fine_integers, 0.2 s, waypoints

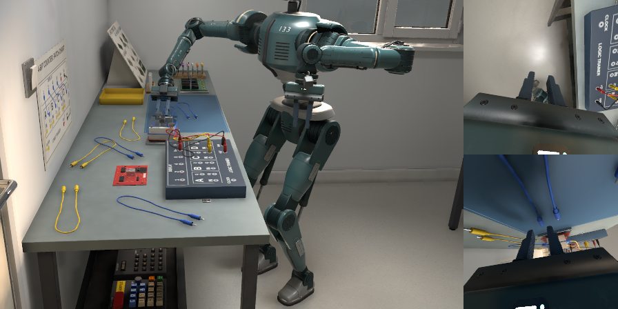R 442 -299 38, 46 55 -70, -76 65 1, 26. L 385 434 185, 12 9 -99, 57 -82 -1, 26. Base. Camera 1437 1415 628, -58 -73 -36, -79 61 4
44199,-29946,3752,-9990,21705,4273,2569,38460,43391,18502,-29403,-9164,-2203,2565,0,0,0

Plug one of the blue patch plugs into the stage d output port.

44345,-29568,3352,-10284,21595,4396,2569,38458,43385,18501,-29405,-9164,-2205,2565,1,-1,2
